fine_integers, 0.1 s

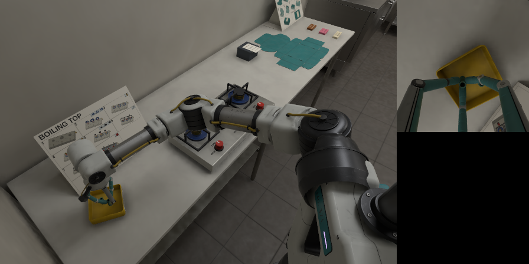R 660 -168 63, 0 0 -100, 85 -52 0, 11, tips 0 -13 199, 10 6 199, -10 5 199. Base. Camera 248 214 946, 11 -67 -73, -98 -18 1
66005,-16804,6299,27408,15355,39,1056,0,-1280,19855,985,562,19873,-963,511,19900,0,0,0

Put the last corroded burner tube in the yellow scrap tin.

66009,-16825,3853,27415,15340,34,0,0,-503,19545,-288,-81,19374,415,-182,19317,-3,12,-1
